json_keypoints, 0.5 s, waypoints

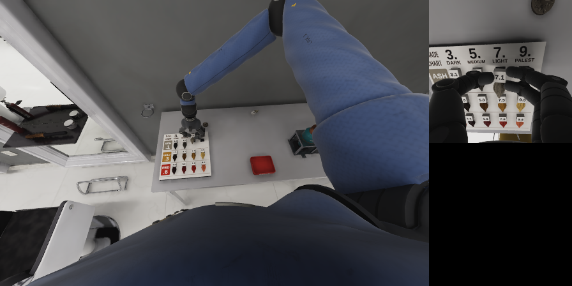R 658 47 878, 1 5 -100, -18 -98 -5, 19, tips 0 -23 159, 15 19 160, -15 18 160. Base. Head -9 59. Camera 125 -12 1659, 51 -8 -86, -15 -99 0
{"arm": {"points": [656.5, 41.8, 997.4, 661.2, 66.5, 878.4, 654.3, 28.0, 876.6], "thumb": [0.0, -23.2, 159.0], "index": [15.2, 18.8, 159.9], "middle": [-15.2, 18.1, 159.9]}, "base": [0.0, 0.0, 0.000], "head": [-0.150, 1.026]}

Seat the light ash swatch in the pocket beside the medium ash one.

{"arm": {"points": [647.5, 41.1, 973.7, 648.5, 58.9, 854.4, 646.9, 34.8, 853.3], "thumb": [0.0, -19.7, 157.7], "index": [15.2, 16.3, 158.7], "middle": [-15.2, 15.3, 158.9]}, "base": [0.0, 0.0, 0.001], "head": [-0.148, 1.024]}
